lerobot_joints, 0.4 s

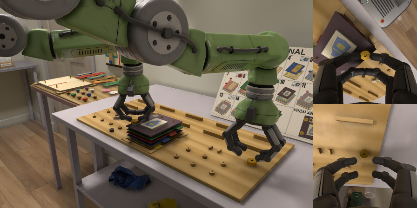R joints 12 -17 70 32 143 110 -145, 458 -283 844, -9 -1 -100, 13 -99 0, 32, tips 18 -24 131, 18 24 131, -18 24 130, -18 -23 131. L joints -27 -39 74 58 32 -111 15, 385 66 869, 5 6 -100, -68 74 1, 18, tips 19 17 131, 18 -16 131, -18 -7 127, -18 6 127. Torso joints 804. Base. Camera -100 -529 1183, 66 68 -33, 71 -70 -2
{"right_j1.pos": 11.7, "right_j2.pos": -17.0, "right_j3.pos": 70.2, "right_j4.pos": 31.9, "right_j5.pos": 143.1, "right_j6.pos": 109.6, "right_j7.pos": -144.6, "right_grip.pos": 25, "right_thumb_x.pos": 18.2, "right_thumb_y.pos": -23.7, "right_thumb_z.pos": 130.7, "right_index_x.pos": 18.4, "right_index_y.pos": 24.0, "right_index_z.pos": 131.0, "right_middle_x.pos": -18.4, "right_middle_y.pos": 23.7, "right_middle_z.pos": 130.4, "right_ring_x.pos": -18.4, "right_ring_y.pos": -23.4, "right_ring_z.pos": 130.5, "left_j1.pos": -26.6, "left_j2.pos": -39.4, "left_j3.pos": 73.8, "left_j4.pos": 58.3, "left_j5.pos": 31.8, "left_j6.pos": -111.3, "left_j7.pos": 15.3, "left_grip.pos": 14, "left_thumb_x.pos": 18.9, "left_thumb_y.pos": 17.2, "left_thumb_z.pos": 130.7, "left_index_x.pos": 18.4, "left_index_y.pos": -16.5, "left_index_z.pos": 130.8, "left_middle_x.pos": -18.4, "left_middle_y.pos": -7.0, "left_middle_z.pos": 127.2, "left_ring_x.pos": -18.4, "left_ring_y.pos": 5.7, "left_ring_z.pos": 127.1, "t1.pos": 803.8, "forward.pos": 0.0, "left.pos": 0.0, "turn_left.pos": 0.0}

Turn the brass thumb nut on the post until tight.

{"right_j1.pos": 11.6, "right_j2.pos": -16.7, "right_j3.pos": 70.0, "right_j4.pos": 31.8, "right_j5.pos": 143.1, "right_j6.pos": 109.6, "right_j7.pos": -144.6, "right_grip.pos": 25, "right_thumb_x.pos": 18.3, "right_thumb_y.pos": -23.6, "right_thumb_z.pos": 130.7, "right_index_x.pos": 18.4, "right_index_y.pos": 24.4, "right_index_z.pos": 131.2, "right_middle_x.pos": -18.4, "right_middle_y.pos": 23.3, "right_middle_z.pos": 130.5, "right_ring_x.pos": -18.4, "right_ring_y.pos": -23.0, "right_ring_z.pos": 130.6, "left_j1.pos": -26.3, "left_j2.pos": -37.0, "left_j3.pos": 67.7, "left_j4.pos": 63.8, "left_j5.pos": 33.8, "left_j6.pos": -109.6, "left_j7.pos": -37.3, "left_grip.pos": 2, "left_thumb_x.pos": 18.3, "left_thumb_y.pos": 7.1, "left_thumb_z.pos": 125.2, "left_index_x.pos": 18.4, "left_index_y.pos": -0.5, "left_index_z.pos": 122.4, "left_middle_x.pos": -18.4, "left_middle_y.pos": -1.0, "left_middle_z.pos": 123.7, "left_ring_x.pos": -18.4, "left_ring_y.pos": 0.2, "left_ring_z.pos": 123.6, "t1.pos": 803.7, "forward.pos": 0.0, "left.pos": 0.0, "turn_left.pos": 0.0}
